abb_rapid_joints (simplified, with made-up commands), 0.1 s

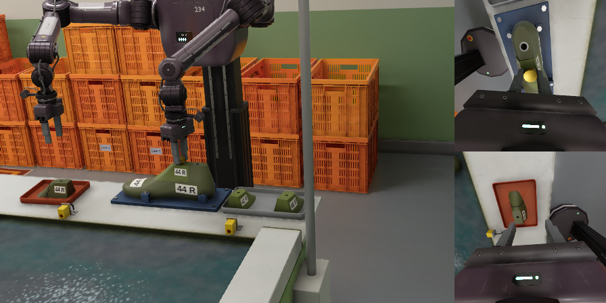R joints 108 65 -125 93 -71 6 22, 474 -403 195, 0 -1 -100, -100 -9 0, 62. L joints 103 12 -129 93 -53 11 -115, 474 60 143, 0 0 -100, 97 -26 0, 28. Torso joints 814. Base. Camera 2093 846 825, -87 -34 -35, -33 94 -7
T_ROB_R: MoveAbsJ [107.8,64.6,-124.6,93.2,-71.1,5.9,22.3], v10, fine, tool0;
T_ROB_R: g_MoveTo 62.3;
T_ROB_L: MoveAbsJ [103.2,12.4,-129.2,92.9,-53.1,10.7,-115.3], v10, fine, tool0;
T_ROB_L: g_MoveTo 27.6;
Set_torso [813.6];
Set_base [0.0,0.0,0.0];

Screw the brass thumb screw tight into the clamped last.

T_ROB_R: MoveAbsJ [107.9,64.7,-124.6,93.2,-71.1,5.9,22.3], v10, fine, tool0;
T_ROB_L: MoveAbsJ [104.7,11.3,-131.4,93.5,-50.8,11.9,-141.9], v100, fine, tool0;
T_ROB_L: g_MoveTo 0.0;
Set_base [0.1,0.1,0.0];
